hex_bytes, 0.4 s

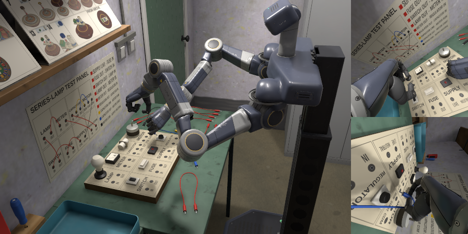R -163 780 1235, -68 70 23, -32 0 -95, 0, tips 18 36 105, 20 56 108, 6 45 62, -10 42 56, -22 42 51. L -174 590 1069, 0 100 0, 95 0 -30, 10, tips 18 -30 106, 18 -65 107, 6 -43 75, -10 -40 66, -22 -39 60. Base. Camera 874, -2 50 87, 100 5 0

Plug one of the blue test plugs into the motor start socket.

6BE773A195AC61D610FFF7FE80F7FD80A7EE7FC8008008007FC80F7F2800800800800800800800800800E4D800800800800800800800800800800800800800800800800800800
